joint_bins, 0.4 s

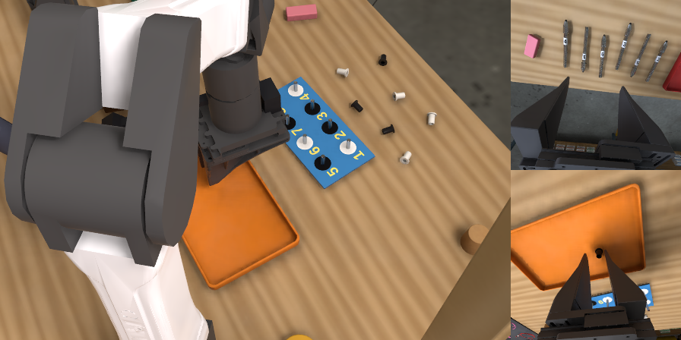R joints 56 10 116 56 90 56, 178 -58 27, -2 -2 -100, 0 100 -2, 26. L joints 0 28 72 83 88 2, 399 293 113, -5 -4 -100, -3 100 -3, 75. Camera 130 -445 659, 14 49 -86, 92 -38 -7

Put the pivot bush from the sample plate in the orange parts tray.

129 114 94 171 128 129 200 128 128 128 128 128 128 255
